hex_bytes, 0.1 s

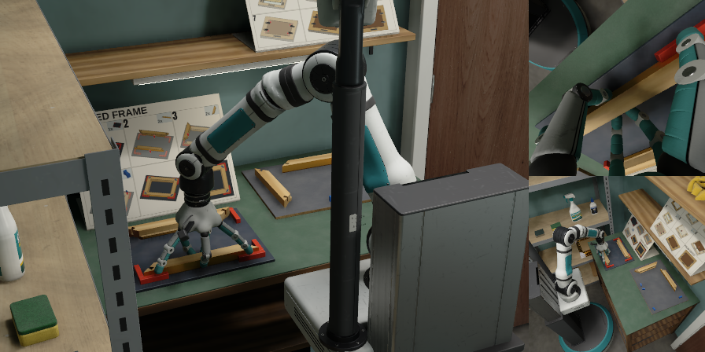R -172 945 1510, -2 100 4, -36 -4 93, 30, tips 0 -25 146, 108 -35 132, 12 18 146, -13 18 146, -109 -35 132. Base. Camera 976, -1 44 90, 100 2 0

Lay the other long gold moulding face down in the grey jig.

800800800800800800C9B80080080080080080080E806801800800800800800800800800800
